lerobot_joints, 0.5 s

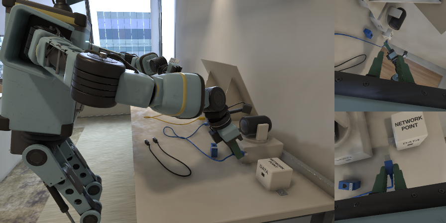R joints 80 66 -81 84 -115 49 -147, 572 -485 83, 49 -5 -87, -11 -99 0, 15. L joints 84 18 -81 94 57 -29 -69, 524 -137 233, 36 -84 -40, 24 -33 91, 30. Torso joints 489. Base. Camera 199 -992 417, 26 91 -31, 96 -28 -1
{"right_j1.pos": 79.8, "right_j2.pos": 65.6, "right_j3.pos": -81.3, "right_j4.pos": 84.1, "right_j5.pos": -114.6, "right_j6.pos": 49.1, "right_j7.pos": -147.1, "right_grip.pos": 14, "left_j1.pos": 84.5, "left_j2.pos": 17.8, "left_j3.pos": -80.6, "left_j4.pos": 94.0, "left_j5.pos": 57.1, "left_j6.pos": -28.8, "left_j7.pos": -69.2, "left_grip.pos": 27, "t1.pos": 488.6, "forward.pos": 0.0, "left.pos": 0.0, "turn_left.pos": 0.0}

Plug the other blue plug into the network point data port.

{"right_j1.pos": 75.4, "right_j2.pos": 64.3, "right_j3.pos": -81.4, "right_j4.pos": 72.7, "right_j5.pos": -107.8, "right_j6.pos": 41.1, "right_j7.pos": -158.5, "right_grip.pos": 0, "left_j1.pos": 84.5, "left_j2.pos": 17.8, "left_j3.pos": -80.6, "left_j4.pos": 94.1, "left_j5.pos": 57.0, "left_j6.pos": -28.8, "left_j7.pos": -69.2, "left_grip.pos": 27, "t1.pos": 488.6, "forward.pos": 0.1, "left.pos": 0.0, "turn_left.pos": 0.0}
